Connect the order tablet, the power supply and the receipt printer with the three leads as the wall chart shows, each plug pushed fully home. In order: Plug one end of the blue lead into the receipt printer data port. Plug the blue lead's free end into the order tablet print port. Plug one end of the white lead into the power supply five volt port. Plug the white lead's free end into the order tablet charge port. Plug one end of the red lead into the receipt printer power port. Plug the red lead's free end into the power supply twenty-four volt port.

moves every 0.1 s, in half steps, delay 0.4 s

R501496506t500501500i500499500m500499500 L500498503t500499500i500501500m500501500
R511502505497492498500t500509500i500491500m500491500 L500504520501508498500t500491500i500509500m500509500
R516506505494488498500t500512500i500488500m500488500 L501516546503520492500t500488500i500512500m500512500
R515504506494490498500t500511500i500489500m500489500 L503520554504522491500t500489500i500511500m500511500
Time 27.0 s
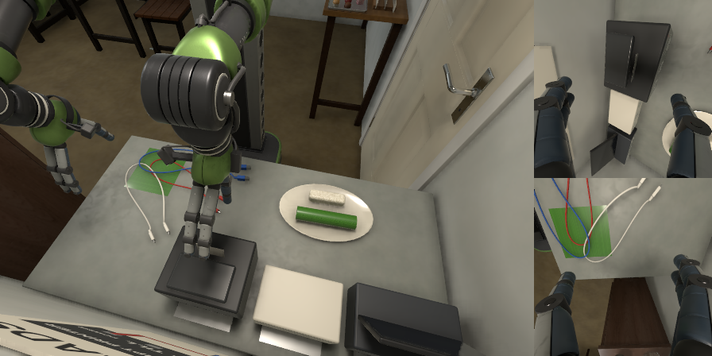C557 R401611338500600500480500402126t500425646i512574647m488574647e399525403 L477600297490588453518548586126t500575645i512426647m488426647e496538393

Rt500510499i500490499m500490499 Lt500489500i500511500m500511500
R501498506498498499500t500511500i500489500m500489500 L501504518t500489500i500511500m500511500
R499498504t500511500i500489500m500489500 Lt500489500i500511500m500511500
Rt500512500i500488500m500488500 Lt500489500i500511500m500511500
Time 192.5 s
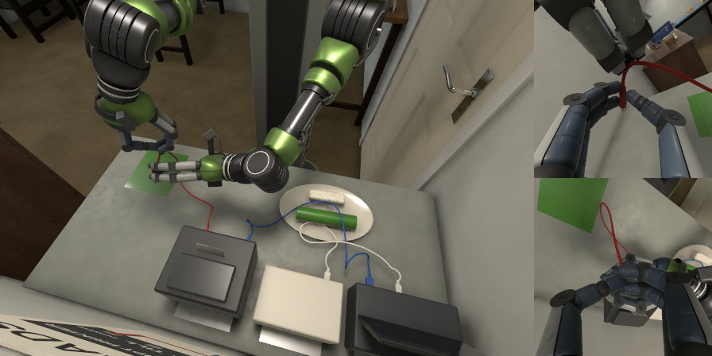C557 R444602339519598502594482529000t500496629i512502631m488503631e450561428 L442609330401491489486570570005t500512646i512491647m488490647e544561386

Rt500490500i500510499m500510499
Rt500488500i500510499m500513499
Rt500489501i500512500m500512500
Ri500508501
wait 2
Rt500499500
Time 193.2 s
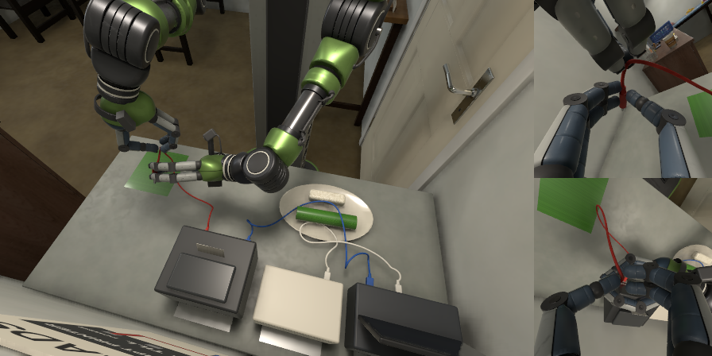C557 R444602339519598502594482529008t500486629i512510630m488512630e450561428 L442609330401491489486570570005t500512646i512491647m488490647e544561386

hold
R500494503 L507500508498502496500
R497478500 L525500520494504491500
R494462501t500493500i500507500m500507500 L552500538489510482500
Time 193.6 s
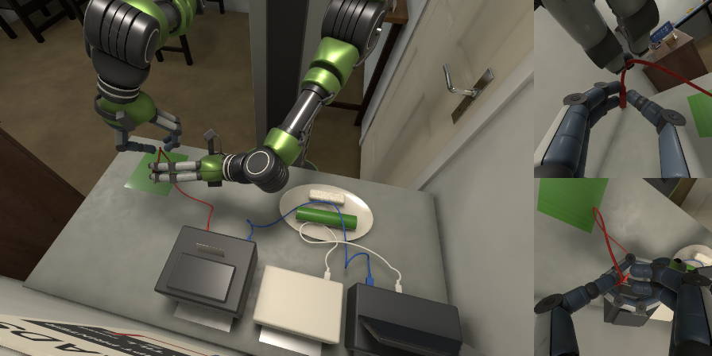C557 R444602339519598502594482529017t500483629i512516630m488517630e450561428 L442609330401491489486570570005t500512646i512491647m488490647e544561386

R492446501t500485500i500516500m500515500 L584502554480516470500
R489442502t500485501i500515501m500515501 L610504560472522460500
R484450501 L628508556468526452500
R484466501t500496501m500505501 L634512541466526448500
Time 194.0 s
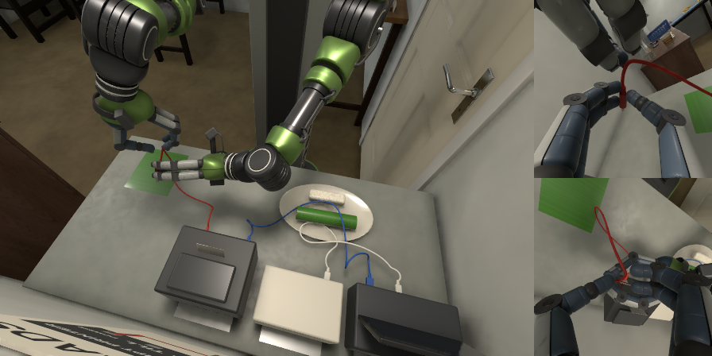C557 R443600339519598502594482529020t500481629i512518631m488518630e450561427 L445609333400496491491573568005t500512646i512491647m488490647e547562390

L633520518464528447500
R496492499 L627526496466528445500
L620530471464528444500
L611532453464528444500
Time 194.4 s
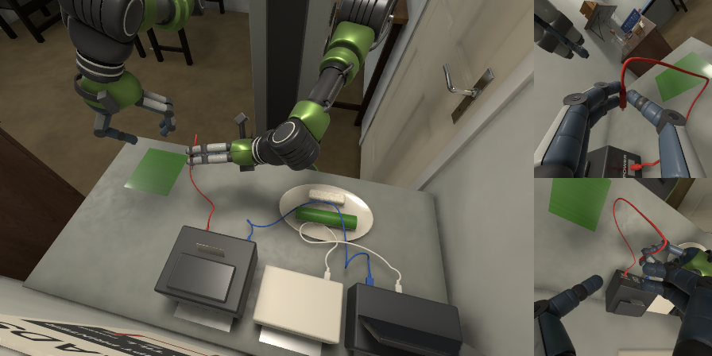C557 R441592339519598501594482529048t500467630i512532631m488532631e450561425 L462611341401517502515581556005t500512646i512491647m488490647e554562401

L602534435464530444500
L592534421464530444500
L580536407464530444500
L568536396464528444500
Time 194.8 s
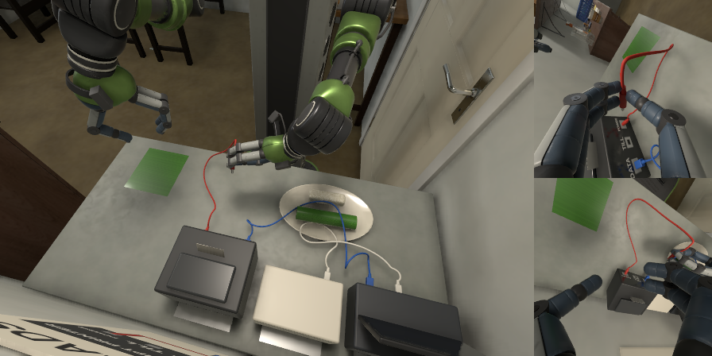C557 R440590338519598502594482529050t500466631i512532632m488533632e450561424 L486617339415552511552580531005t500512646i512491647m488490647e555562407

L555538384464528444500
L544542379464528444500
L535548374464528447500
L525558387467526451500
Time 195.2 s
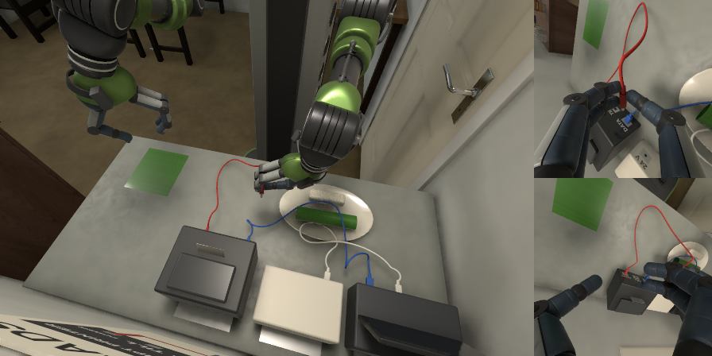C557 R441590338518598502594482529050t500466631i512532632m488533632e450561424 L501624324438578510578562505005t500512646i512491647m488490647e552562399

L513570418472522457500
L504572451478518466500
L498564476
L497546488491506491500
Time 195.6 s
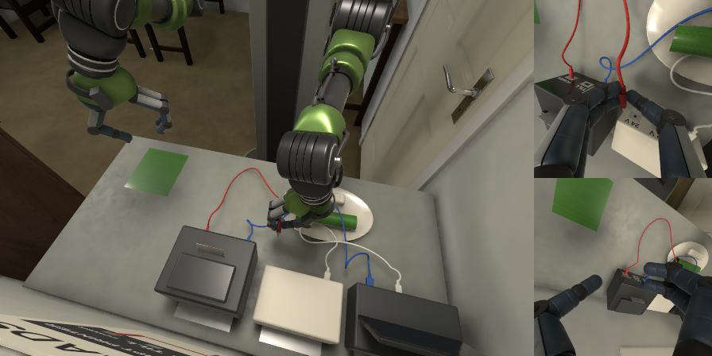C557 R440590338518598502594482529050t500466631i512532632m488533632e450561424 L508631306462592502591538484005t500512646i512491647m488490647e548562388

L496526495495502496500
hold
hold
hold
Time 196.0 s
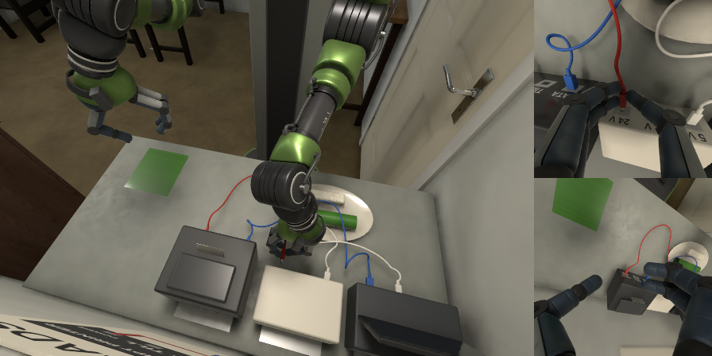C557 R440590338518598502594482529050t500466631i512532632m488533632e450561424 L509644296479598494594519471005t500512646i512491647m488490647e542560378

hold
L500496497t500489495i500509496m500510496
L498492493503502500500
L497494490
L495496489503502500500t500489495
L497500490
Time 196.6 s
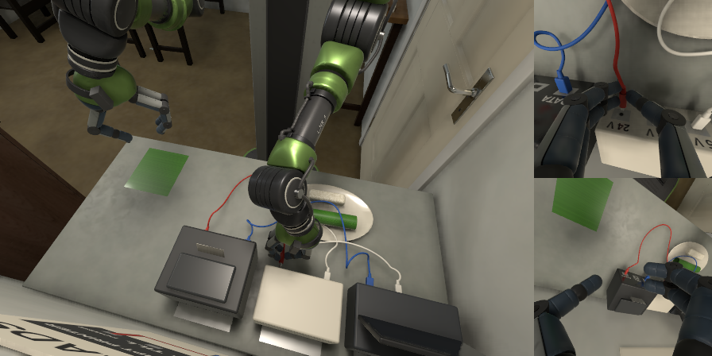C557 R440590338518598502594482529050t500466631i512532632m488533632e450561424 L509645296479598493594518471005t500512646i512491647m488490647e541560378

L498502493
L498504496
L498504496
L498502496
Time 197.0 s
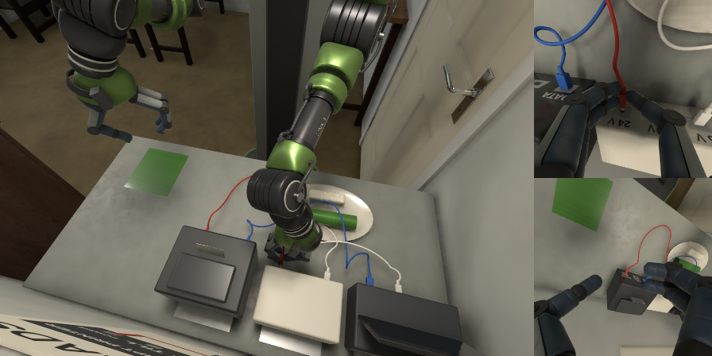C557 R440590338518598502594482529050t500466631i512532632m488533632e450561424 L509645294480598495594518470004t500512645i512491647m488490647e541559376

L499502494
L498500493
L499500492
hold
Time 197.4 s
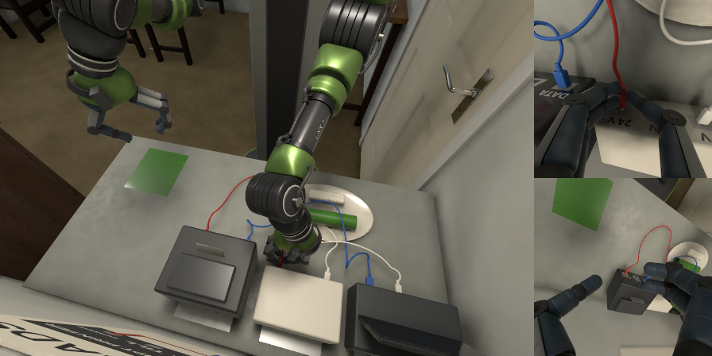C557 R440590338518598502594482529050t500466631i512532632m488533632e450561424 L508646293480598495594518470004t500512645i512491647m488490647e540559374

hold
hold
L498498493501502498500t500485494i500513495m500514494
L499496492503502500500t500484493i500513494m500515494
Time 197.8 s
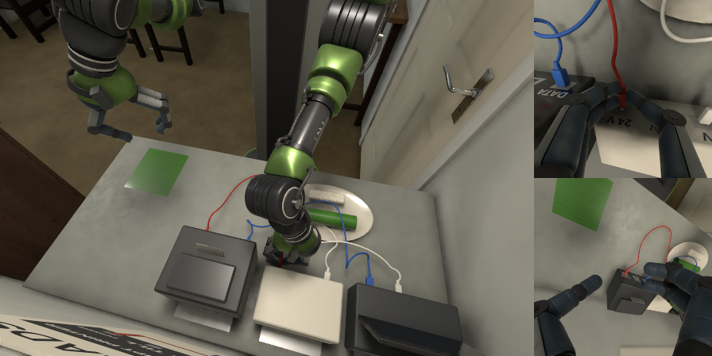C557 R440590338518598502594482529050t500466631i512532632m488533632e450561424 L508646293480598495594518470004t500511645i512490647m488490647e539558373

L498496489504504498500
L497496488504504498500i500514494
L496496485504504498500
L496496482503504500500
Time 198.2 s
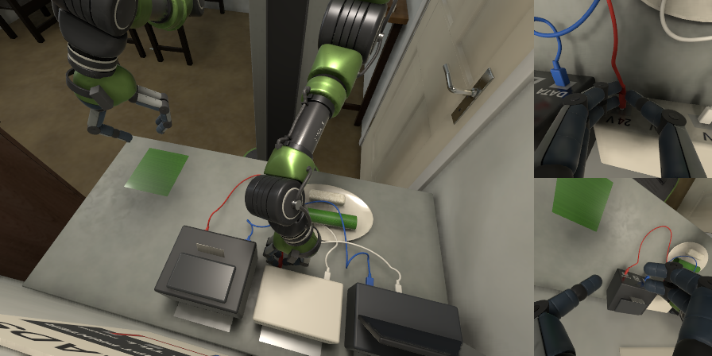C557 R440590338519598502594482529050t500466631i512532632m488533632e450561424 L508646293480598496594518470004t500511645i512490647m488489647e539558373

L495496479503504500500
L494498481503504500500
L495498484
hold
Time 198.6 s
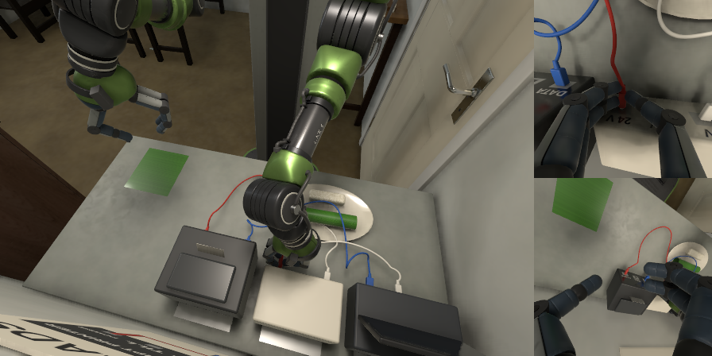C557 R440590338518598502594482529050t500466631i512532632m488533632e450561424 L508646292481598499593517468004t500511645i512490647m488489647e538557370

R500500500 L498496493
L498496499
L500496500
L500498500
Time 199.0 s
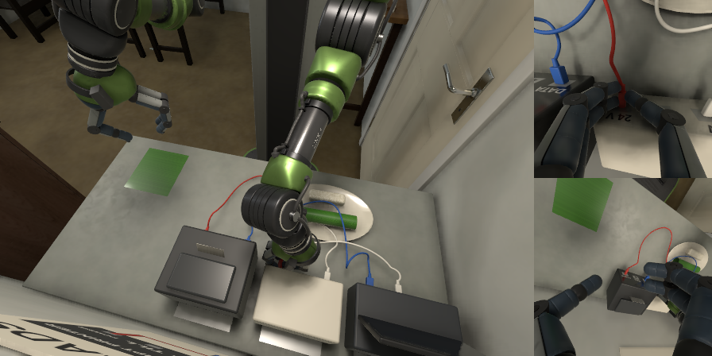C557 R440590339518598501594482529050t500466631i512532632m488533632e450561424 L508646291482598502593518467004t500510645i512490647m488489647e537556367

hold
hold
Lt500487494i500512494m500513494
Lt500497498i500503497m500503497
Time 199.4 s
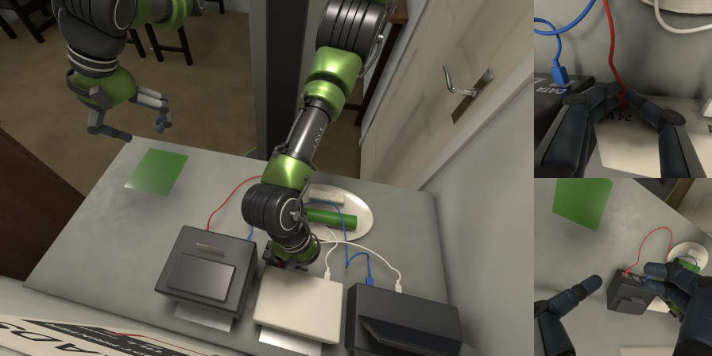C557 R440590338519598502594482529050t500466631i512532632m488533632e450561424 L508646291482598502593518466004t500511645i512490647m488489647e537556368

Lt500508500i500492499m500493499
Lt500512501i500489500m500489500
Lt500513501i500488500m500488500
Lt500508501i500493500
